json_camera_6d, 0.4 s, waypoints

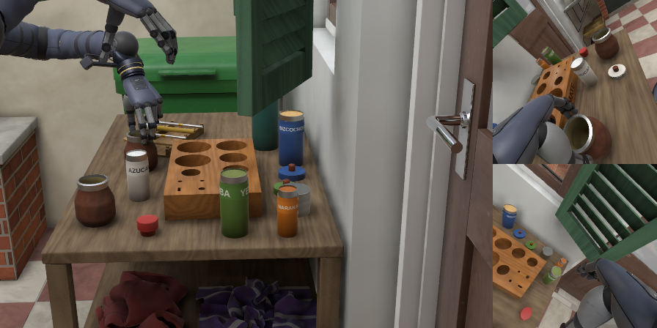R -192 -190 1207, 1 94 35, 100 -2 2, 96, tips 15 -12 123, 21 106 124, 4 106 125, -13 107 122, -28 104 102. L -255 -71 1644, 1 94 35, -52 -29 81, 72, tips 15 -4 124, 24 -91 126, 6 -89 125, -10 -40 66, -22 -39 60. Base. Camera 1321, -1 -94 -35
{"right": {"position": [-0.192, -0.190, 1.207], "rotation": [-0.025, -0.348, 0.937, 1.000, -0.022, 0.018], "gripper": 0.096, "thumb": [0.015, -0.012, 0.123], "index": [0.021, 0.106, 0.124], "middle": [0.004, 0.106, 0.125], "ring": [-0.013, 0.107, 0.122], "little": [-0.028, 0.104, 0.102]}, "left": {"position": [-0.255, -0.071, 1.644], "rotation": [-0.856, 0.190, -0.480, -0.516, -0.291, 0.806], "gripper": 0.072, "thumb": [0.015, -0.004, 0.124], "index": [0.024, -0.091, 0.126], "middle": [0.006, -0.089, 0.125], "ring": [-0.010, -0.040, 0.066], "little": [-0.022, -0.039, 0.060]}, "base": [0.000, 0.000, 0.000]}

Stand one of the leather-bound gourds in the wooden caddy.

{"right": {"position": [-0.192, -0.190, 1.207], "rotation": [-0.025, -0.348, 0.937, 1.000, -0.023, 0.018], "gripper": 0.096, "thumb": [0.015, -0.012, 0.123], "index": [0.021, 0.106, 0.124], "middle": [0.004, 0.106, 0.125], "ring": [-0.013, 0.107, 0.122], "little": [-0.028, 0.104, 0.102]}, "left": {"position": [-0.256, -0.065, 1.646], "rotation": [-0.857, 0.190, -0.480, -0.516, -0.291, 0.806], "gripper": 0.058, "thumb": [0.015, -0.010, 0.124], "index": [0.024, -0.085, 0.126], "middle": [0.006, -0.081, 0.125], "ring": [-0.010, -0.040, 0.067], "little": [-0.021, -0.039, 0.060]}, "base": [0.000, 0.000, 0.000]}
